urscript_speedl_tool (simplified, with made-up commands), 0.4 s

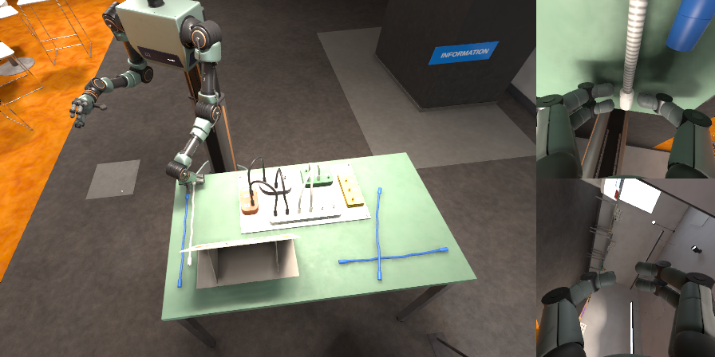R -830 767 933, 1 1 -100, 40 -92 -1, 23, tips 0 -20 129, 12 19 131, -12 20 131. L -429 1184 920, 6 91 41, -99 12 -11, 27, tips 0 23 129, 12 -21 130, -12 -21 131. Base. Camera 1188, -3 78 62, 100 4 0

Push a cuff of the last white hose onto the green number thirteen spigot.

right: speedl(in_tool([0.000, 0.000, 0.000, 0.00, 0.00, 0.00]), a=5)
right: rq_move(209)
right: set_thumb([0.000, 0.000, 0.000])
right: set_index([0.000, 0.000, 0.000])
right: set_middle([0.000, 0.000, 0.000])
left: speedl(in_tool([0.000, 0.000, 0.000, 0.00, 0.00, 0.00]), a=5)
left: rq_move(229)
left: set_thumb([0.000, -0.011, 0.000])
left: set_index([0.000, 0.012, 0.001])
left: set_middle([0.000, 0.016, 0.000])
set_base([0.000, 0.000, 0.000])
